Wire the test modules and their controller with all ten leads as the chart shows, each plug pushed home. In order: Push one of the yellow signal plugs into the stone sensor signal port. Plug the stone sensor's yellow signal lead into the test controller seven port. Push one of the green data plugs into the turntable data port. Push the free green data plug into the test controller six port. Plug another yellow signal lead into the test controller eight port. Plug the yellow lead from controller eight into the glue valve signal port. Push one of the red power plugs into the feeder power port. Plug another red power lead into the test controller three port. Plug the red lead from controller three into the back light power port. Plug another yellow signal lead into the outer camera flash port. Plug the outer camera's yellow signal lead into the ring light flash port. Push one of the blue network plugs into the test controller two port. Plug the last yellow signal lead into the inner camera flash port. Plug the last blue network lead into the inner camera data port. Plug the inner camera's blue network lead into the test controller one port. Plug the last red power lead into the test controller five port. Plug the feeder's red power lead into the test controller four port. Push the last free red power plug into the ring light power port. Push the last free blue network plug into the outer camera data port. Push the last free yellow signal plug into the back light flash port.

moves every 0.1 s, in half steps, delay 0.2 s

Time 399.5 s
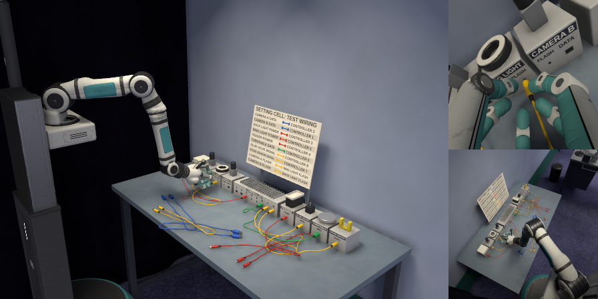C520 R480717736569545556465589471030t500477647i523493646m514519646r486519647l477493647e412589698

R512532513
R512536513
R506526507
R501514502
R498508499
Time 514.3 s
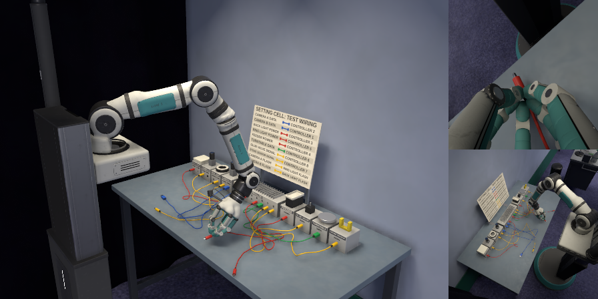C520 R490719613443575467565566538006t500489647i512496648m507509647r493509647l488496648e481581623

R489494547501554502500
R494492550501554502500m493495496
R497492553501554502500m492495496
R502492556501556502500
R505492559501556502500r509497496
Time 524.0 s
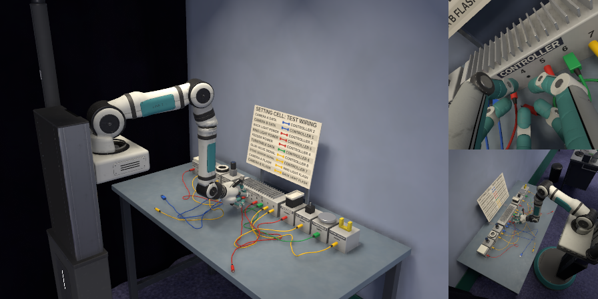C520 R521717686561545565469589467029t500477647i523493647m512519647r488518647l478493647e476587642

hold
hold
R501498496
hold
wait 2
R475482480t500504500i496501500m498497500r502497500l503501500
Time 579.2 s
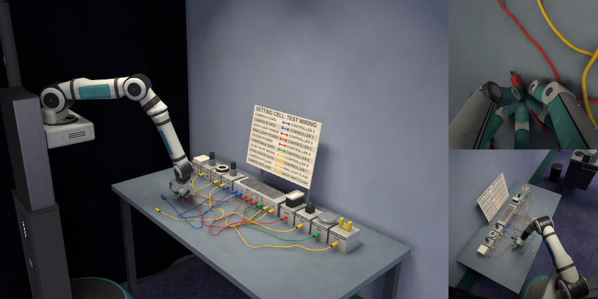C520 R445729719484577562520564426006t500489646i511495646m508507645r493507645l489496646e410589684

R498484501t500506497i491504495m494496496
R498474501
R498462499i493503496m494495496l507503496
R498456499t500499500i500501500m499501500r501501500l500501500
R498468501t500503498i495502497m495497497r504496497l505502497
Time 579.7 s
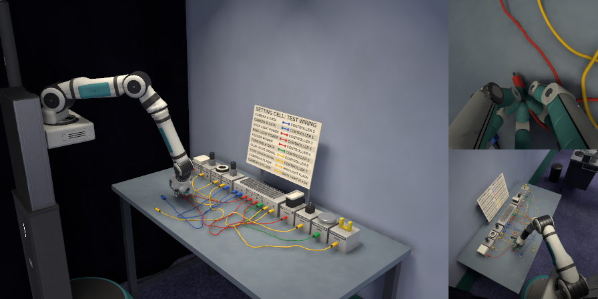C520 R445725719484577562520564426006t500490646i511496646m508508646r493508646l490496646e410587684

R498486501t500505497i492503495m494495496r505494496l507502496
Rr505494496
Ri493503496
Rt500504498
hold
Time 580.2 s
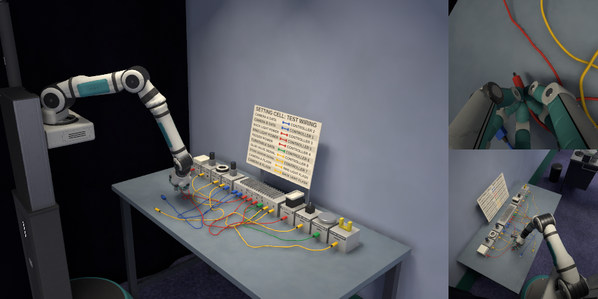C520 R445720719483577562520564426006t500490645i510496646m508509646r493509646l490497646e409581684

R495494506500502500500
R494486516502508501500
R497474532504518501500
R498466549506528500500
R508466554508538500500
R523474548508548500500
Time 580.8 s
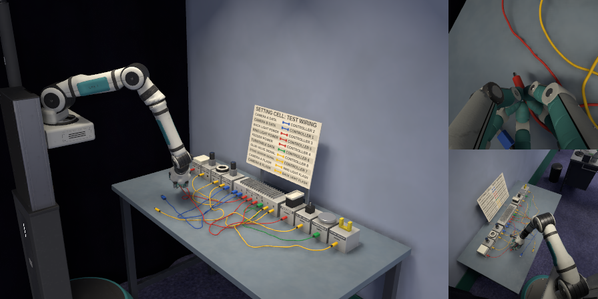C520 R445716724489575565513566426006t500490646i510496646m508509646r493509646l490497646e408578685

R535484540508554500500
R536490537506556500500
R538494535506556498500
R536498531507556496500
R538510522508556493500
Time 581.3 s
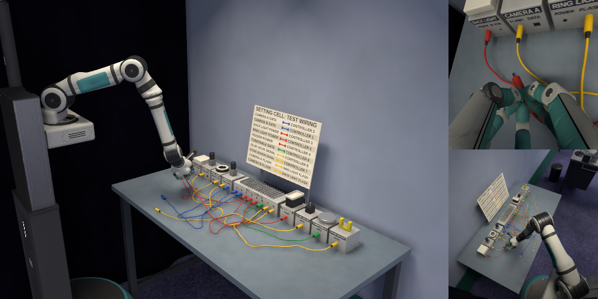C520 R454711736520571568479570432006t500490646i510496646m508509646r493509646l490497646e406572692

R543522512508554493500
R548534508508550493500
R552540512507544494500
R543538512503534495500
R533528511501522496500
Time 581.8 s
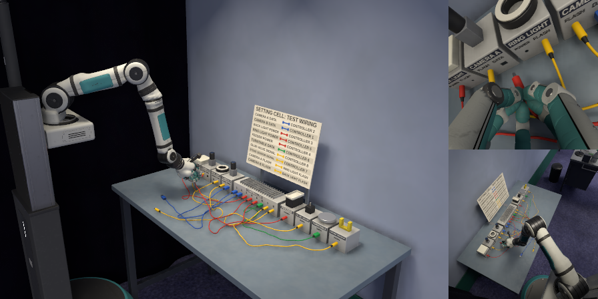C520 R467717740552565555454576454006t500490646i510496646m508509646r493509646l490497646e407576701

R519516509
R507506502499504498500
R500500500
hold
hold
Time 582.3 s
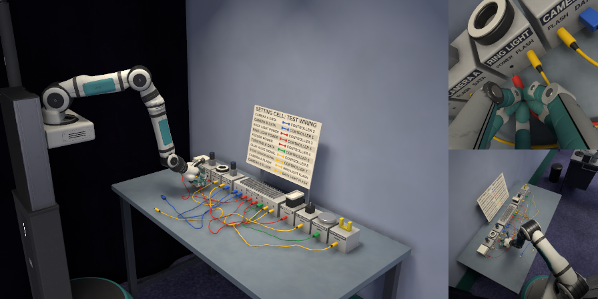C520 R474722742561563548450577461006t500490646i510496646m508509646r493509646l490497646e408584707

R503498503499500502500
R508498506497500505500
R513498509495498506500
R511498509
R509498508499500502500
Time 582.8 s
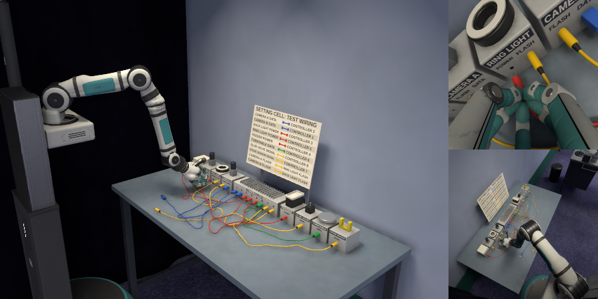C520 R475722743559566547448576460006t500490646i510496646m508509646r493509646l490497646e408584708

R508498506
R508498506
R506498507
hold
hold
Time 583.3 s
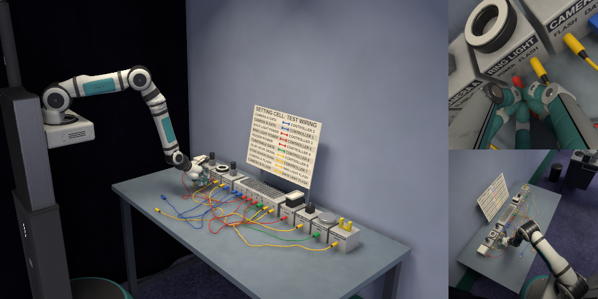C520 R477723745558567546447574459006t500490646i510497646m508509646r493509646l490497646e408584709

hold
R503496503507500489500
R502498501515500481500
R502500499518500478500i493502496
R502498499520500475500
R502498501520500475500
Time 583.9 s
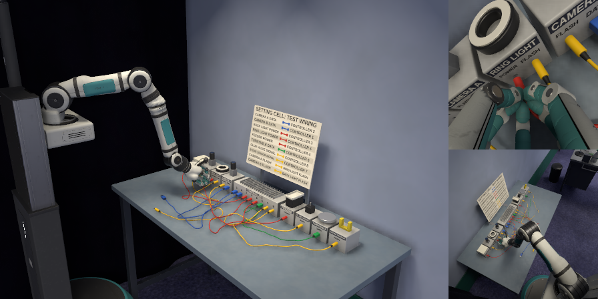C520 R477723745562562549452579462007t500490646i510497646m509509646r493509646l490497646e408587708

R503498503518500476500
R506496507512500484500
R511496507
R514494511
R516494512t500504498r505494496l507502496
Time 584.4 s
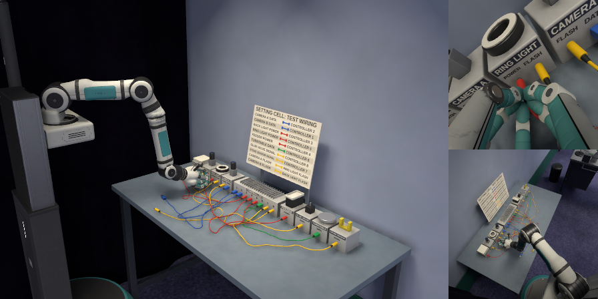C520 R477723745571543556466591474006t500490646i510497646m509509646r493509646l490497646e410597706

R517494514t500505497i491503495m493494495r506493495l508503495
R514494511t500505498i492503496m493494496r506494496l507502496
R516492512t500504498i493502496m494495496
R519490513r506494496
R519490513
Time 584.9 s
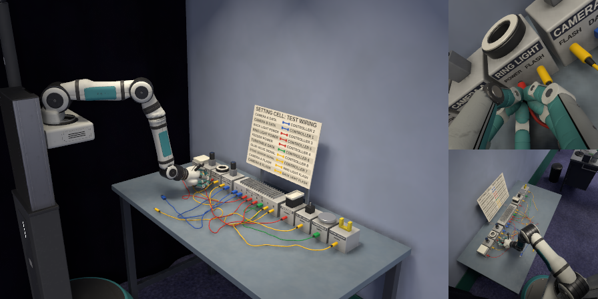C520 R479723746571543556466590474007t500490645i510497646m509509646r492509646l490497646e410597707

Rl506501497
R511492507m493493496
R505494503
R502496499
R499496498
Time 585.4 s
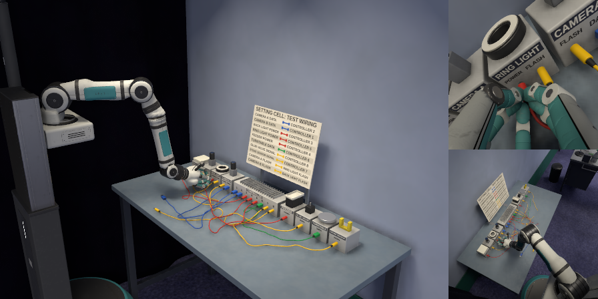C520 R479723747571543556466590474009t500491645i510498646m510511647r492511647l490498645e410597707

R498494499
hold
R500496500
hold
hold
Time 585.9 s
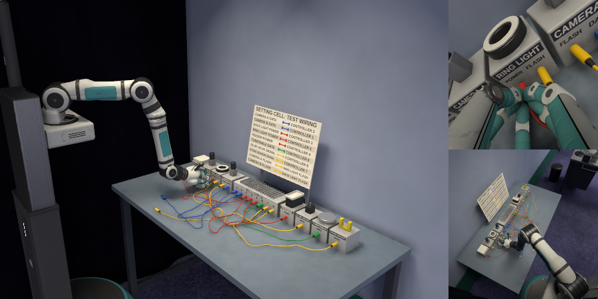C520 R479722746571542557467591474008t500491645i510497646m509510647r491510647l490497646e410597706

R502494499
R502492499
R505492503
R507494504
R511492507
R513492509
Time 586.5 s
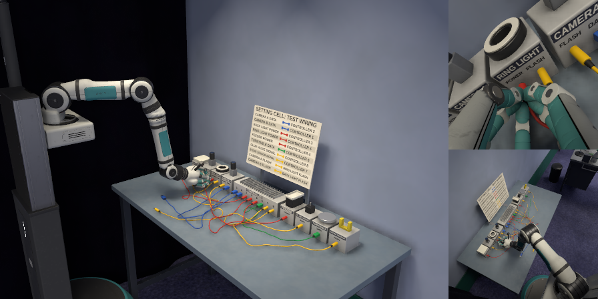C520 R479722746571542557467591474008t500491645i510497646m509510647r491510647l490497646e410597706

R516492512
R519492513
R521492515
R516494512
R519490513
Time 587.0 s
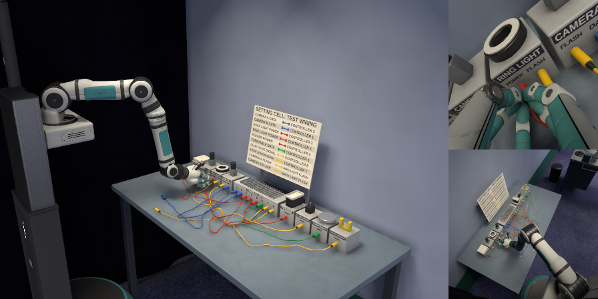C520 R480722747571542556466591474009t500491645i510497646m510510647r491511647l490498646e410597707

R516490512
R511492507
R502494501
R499496498
R496496495
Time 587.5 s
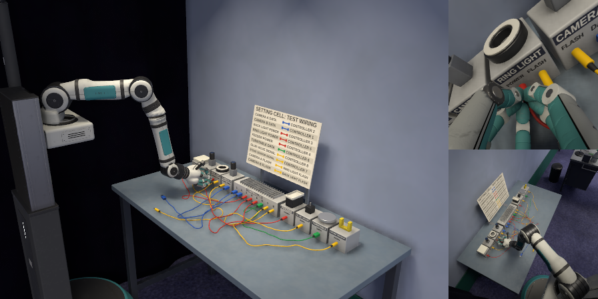C520 R480722747571543556466590474009t500491645i510498646m509511647r491512647l490498646e409596707

hold
R497496497
hold
Rt500505498i492502496m493493495r507492495l507502496
Rt500505497i491503495m493492494r508491494l509502495
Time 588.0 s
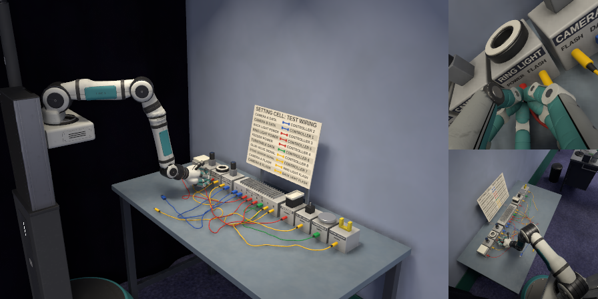C520 R479721746571541557467591475007t500491645i510497646m508510647r492510647l490498646e410596706

Rt500506496i490503494m492491493r509490493l510503494
Rt500507496i489503494m491490493r509489492l511503494
R499498496t500508496i488504493m491490492r510488491l512503493
Rm491490492
R497498497
hold
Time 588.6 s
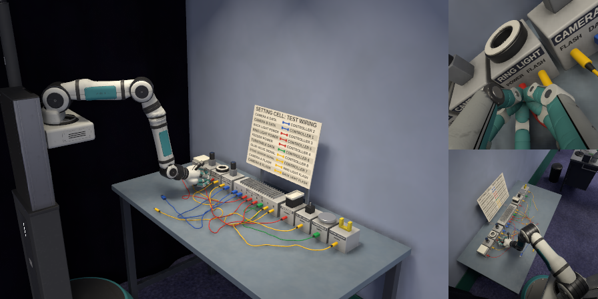C520 R479721746571541557468591475004t500491646i509497646m506509645r493508646l491497645e410597706

Rt500508495
Rt500496501i504498501m503502502r499502501l496499502
Rt500492501i507497501m505506502r497505501l493498501
R500500500t500490501i509497501m508510502r495508501l490497501
Rt500491500i509497500m509512500r494510500l491497500
Rt500494500i507498500m508511500
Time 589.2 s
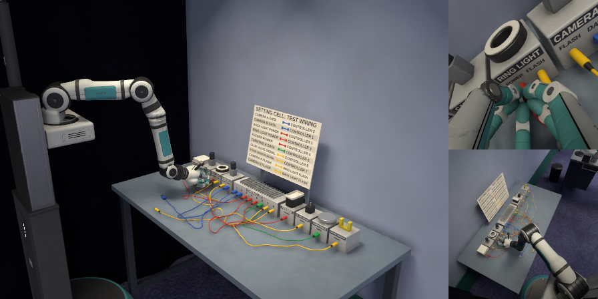C520 R479721746571541557468591475012t500485647i513495646m508511647r491510646l487496646e410597706

Rm506509500r498504500
hold
R498498499l499500500
R499498498m501503502
hold
R499498498m500501502
R500498500
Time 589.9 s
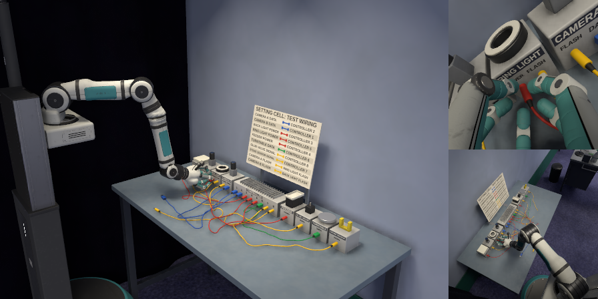C520 R480721746571541557468591475032t500478647i521493646m516522646r487519646l479493647e410597706

Rm499500501
Rm499499500
hold
R500492500m499498500
R498484501m499498500
R495474497
R489466491t500502500i499501500m498497499r500499500l502501500
R478452482t500504500i496501500m497496499r502496500l504501500
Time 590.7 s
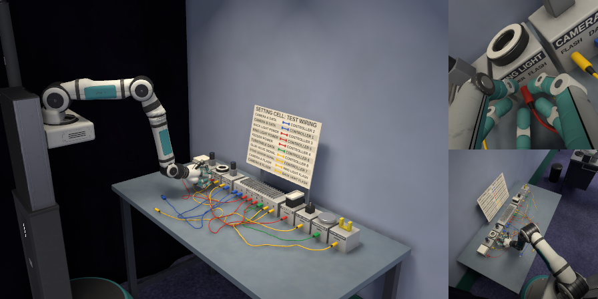C520 R480719746571541557467591475030t500478647i521493646m514520647r487519646l479493647e410595706

R467444472500496500500t500503498i496501498m496495497r502496498l505501498
R464446463497482503500t500501500i499500500m499498500r500499500l501500500
R463454455493466506500r500501500
R460468443492454509500t500503499i496501498m498497498r503497498l504502498
R453482435490448509500t500501500i500500501m500499500r500500501l500501500
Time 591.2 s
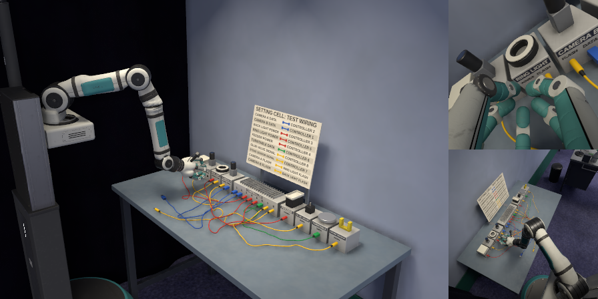C520 R472707740566543561468590470022t500481646i518494646m511515646r488516646l482494646e408582701

R449492428488446508500i499500500m499499500r500500501l501500500
R448498424487446506500t500503499i496502498m497496498r502497498l504501498
R448502424487444506500t500499500i501500500m500501500r500501500l499499500
R446508424485444505500t500499501i501500501m501502501r500500501l498500501
R446512424484444503500l497499502
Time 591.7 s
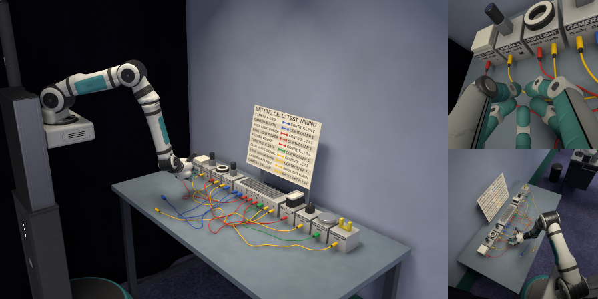C520 R459704722530554579482584450017t500483646i516495645m509512645r490514645l485495645e406574680

R447514426484444503500m501501501
R448516432484444503500
R449520434485444500500
R449524440484444496500
R453526447484446496500
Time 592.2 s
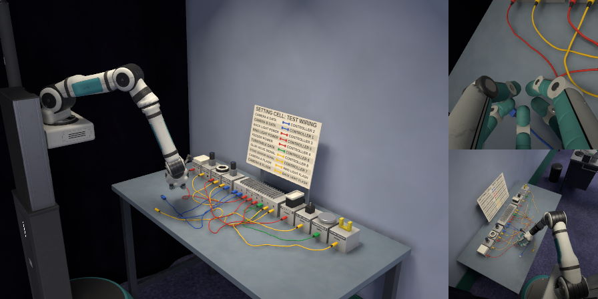C520 R444708703489565576509576436021t500481647i518494646m511515646r489515647l482494647e405577669

R465524467488456495500
R477522486491468497500
R486512496495482497500
hold
hold
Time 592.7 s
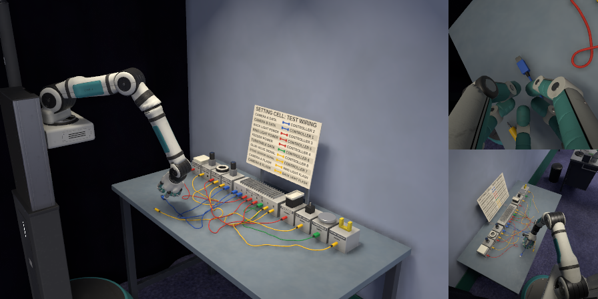C520 R434714694466572560536569437021t500481647i518494646m511515646r489515647l482494647e406581669

hold
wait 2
R497500503
hold
R497498503
hold
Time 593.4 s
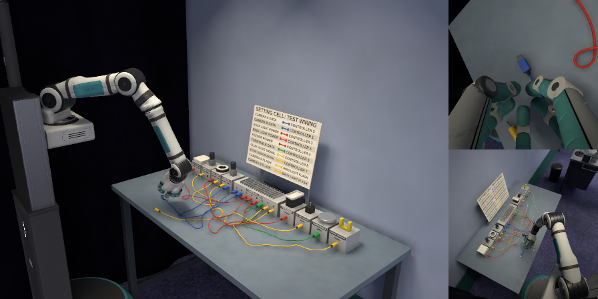C520 R434715694465573559537569438021t500481647i518494646m511515646r489515647l482494647e406581669

hold
hold
R488520522500498500500t500498500i501499500m501501500r499501500l499500500
R478540546
R474552558500498500500t500499500
R478548552500498500500i501500500
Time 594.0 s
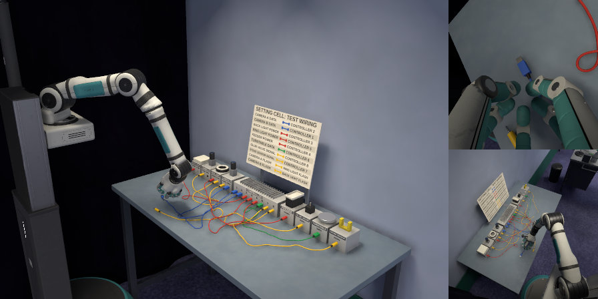C520 R433718697464572559538569438022t500480647i518494646m511515646r489515647l482494647e407582670

R485538534500498500500
R491524513
R495514504
R496508501m501503501
Rr499505502
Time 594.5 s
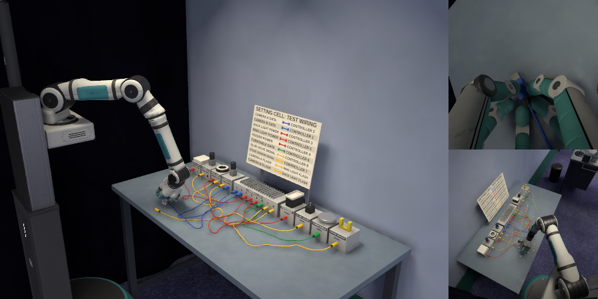C520 R429728706463572558538569439020t500480647i519494646m511513645r489513645l481494647e409590676

Rt500502500i499501500m500504502r500503502l502500500
Rt500506500i495502500m498500502r502500502l505501500
R496506501i492503500m497500502
Rt500506500i495501500m498500502r503500502l505502500
Rt500505500i495502500m499502502l505502500
Rt500502499i496501498m499502500r502501500l503502498
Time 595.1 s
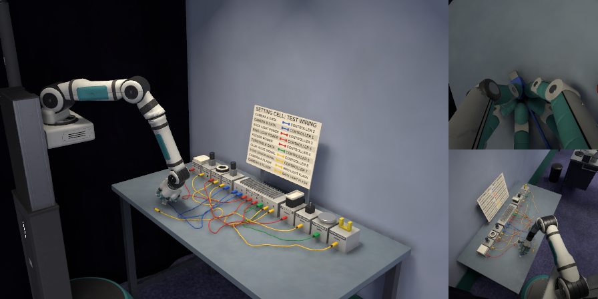C520 R429728706463572558539569439010t500485647i514495647m509509645r491508645l485495647e409591676

Rt500505497i491503495m495497497r505497497l508503495
Rt500506497i489504495m494495497r506495497l509504495
Ri490504495r506496497
R496500501
hold
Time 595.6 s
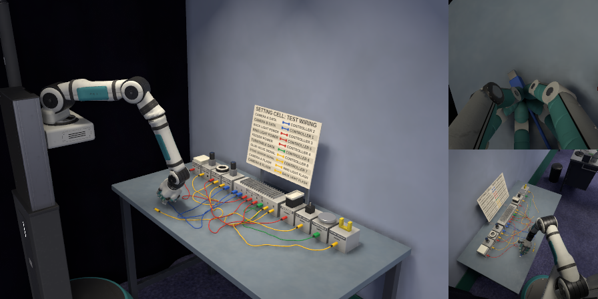C520 R429729706463572559538569439005t500490646i512495647m508507645r492507645l488495646e409591676

hold
Rr506496497
R496502501
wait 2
R496500501
R496498501
R496492501
R496484501l508503496
R496474501
R498462501t500505497i490503495m494495496r506495496l509503495
R498454501t500499501i499501500m499502501r501501501l500501500
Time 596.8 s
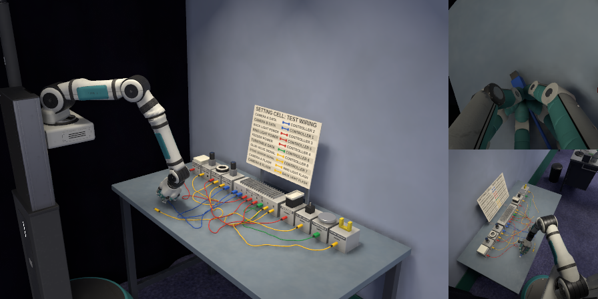C520 R429727706463572559538569439005t500491646i511496647m508508646r492508646l489496647e409590676

R498468499t500502499i494502497m496498498r504497498l506502497
Rt500506497i488504493m493493495r508492494l511504494
R498498501t500499500i498501499m497499500r502499499l502501500
R498498501t500499501r502500500
Rm497499500r503500500
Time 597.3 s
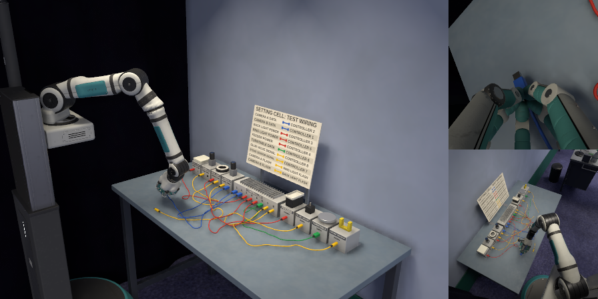C520 R429720706463572559538569439005t500491646i511496647m508508646r493508647l489496647e408583677

Rm496498499r504499499
Rr504498498
R495498504m495497498r504498498
R488500516m495497497r505498497
R478502532500502500500m495497497
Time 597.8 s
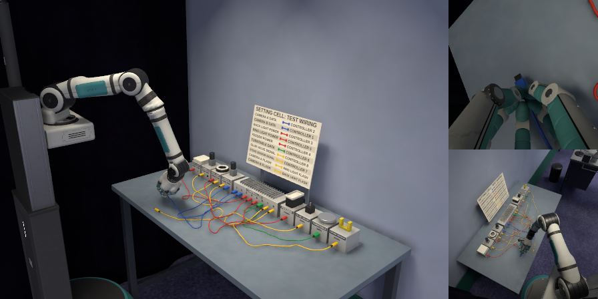C520 R429720706463572559538569439008t500489647i512496648m508510648r492510648l488496648e408583677

R468502547500506500500r506497497
R461500558500508500500m495497496
R461500564502510499500m494496496
R465500565502514499500r506497497
R467498564500516500500r507497497
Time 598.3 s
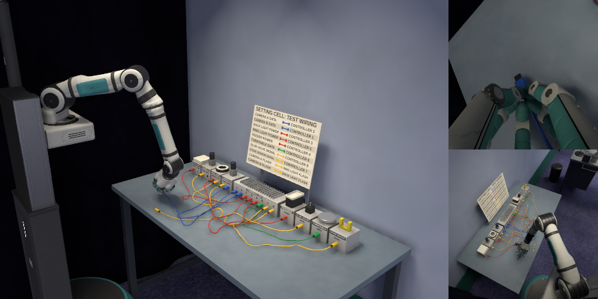C520 R422720718466572560536569437007t500489647i512496648m508509647r492509647l488496648e408580682

R472496559500516500500
R478498546500514500500m493496497
R486498529500512500500m492496496
R493498512
Rr508497496
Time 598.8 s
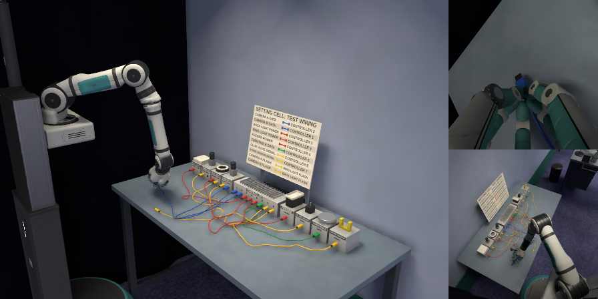C520 R416721733474572564527569433006t500489647i512496648m508509647r493509647l488496648e408577691

hold
hold
Rm491496495
R498498501r508496496
R497498511502504499500m491495495
R497498524502508499500r509496496
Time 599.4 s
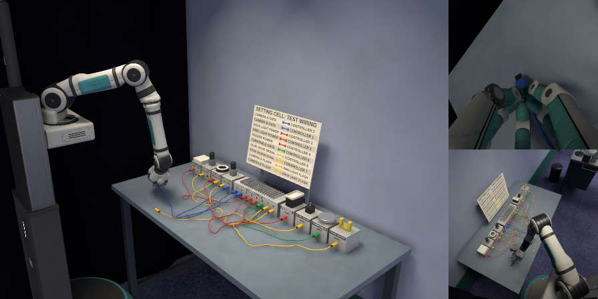C520 R415720734475572565526569433006t500489647i512496648m507509647r493509647l488496648e407576692

R501500539502512499500m490495495r509497495
R507498550502516499500
R516500554502522501500
R528502550502524501500
R531512533504520501500m490496494r510497495
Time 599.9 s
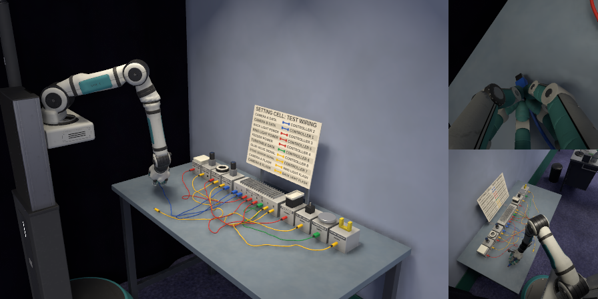C520 R416721742481571567520570432006t500489647i512496648m507508647r493508647l488496648e407576697

R531520512506514500500
R523518493506508498500r511497495
R513512481504504499500
R505512482
R500518492t500500499i499501499
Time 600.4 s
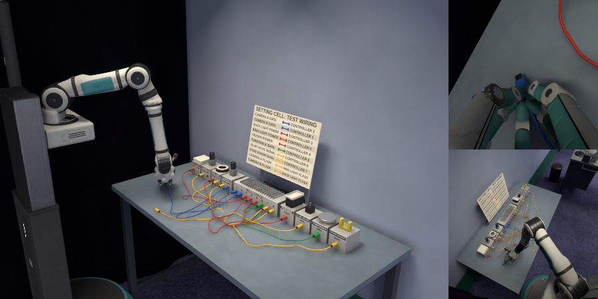C520 R424724749490569572509573432005t500489647i512496648m507508647r493508647l488496648e408582700

R498512499t500496499i502500499m492500495r508501495l498500498
R498504501t500493500i505499499m495503496r506505496l495499499
Rt500493500i505499499m495505496r505506496l495499499
Rm496505497r505506497
Rm496504498r504505498
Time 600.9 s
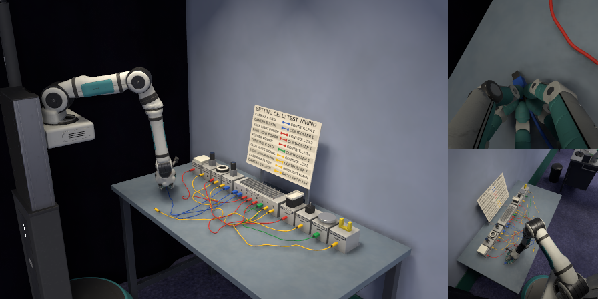C520 R425727746491568573508573433009t500486646i514495647m507509645r492509645l486495647e409585699

Rm497503499r504504499
R498484499r503504500
R497466497m498502501r503504501
R496456480498500499500m498501501r502502501
R496458459494500500500m499500501r502501501
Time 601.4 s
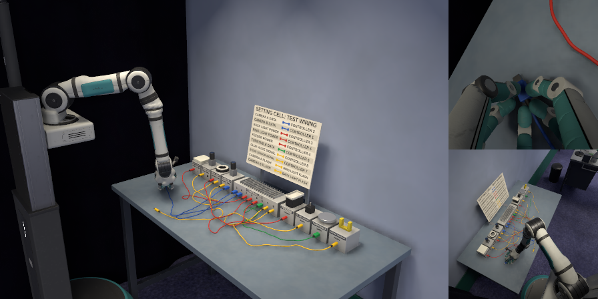C520 R425726746491568573508573432019t500481647i518494646m508515644r492516644l483494647e409584699

R496460445492500500500m499499500
R493462443492500500500m499498500r502499500
R495474462m500498500r501499500
Rm500497500r500498500
hold
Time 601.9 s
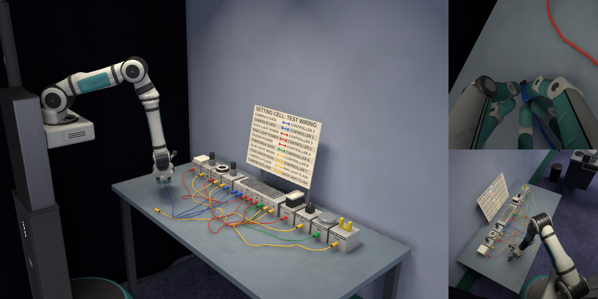C520 R424716736492572569508570429022t500481647i518494646m509517646r492518646l483494647e406572692

Rr499498500
R498498499499500498500m501499500r498499500
Rm502500500
R493498485
R485498465500502500500
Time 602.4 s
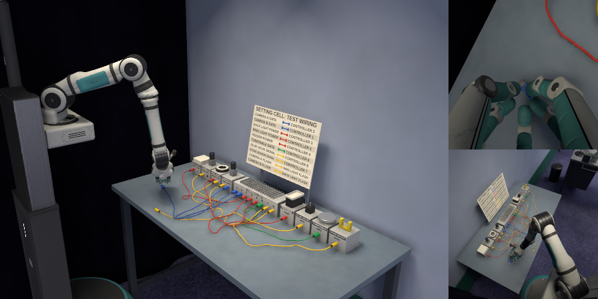C520 R424715734492572568508569428019t500481647i518494646m509514646r491515646l483494647e405570691

R478498448500504500500
R476498442500506500500
R480498456
R487500479
hold
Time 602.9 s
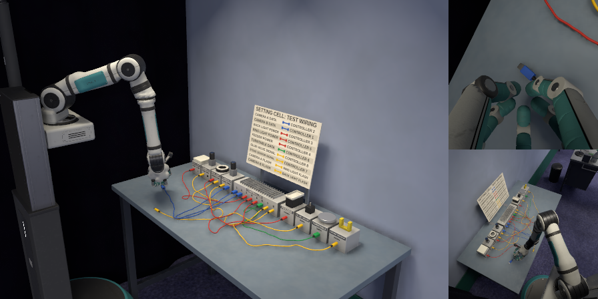C520 R421714725494573569507569428020t500481647i518494646m511515646r490515646l483494647e405569683

hold
hold
R505512517500488500500t500498500i502499500m501502500r498501500l498499500
R512526534500476500500
R515534543500470500500t500499500
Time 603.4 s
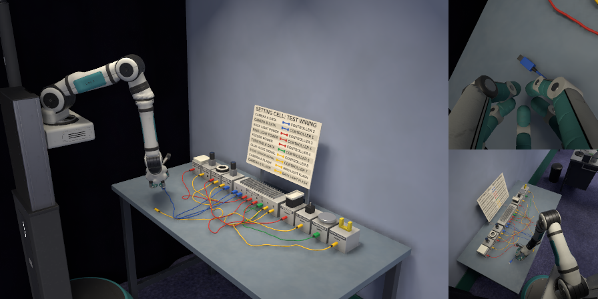C520 R419715722494573568506569428020t500481647i518494646m511515646r490515646l483494647e405569681

R515532543498472501500
R513532544498472499500
R512530540499472498500
R506528525500482500500
R501522510
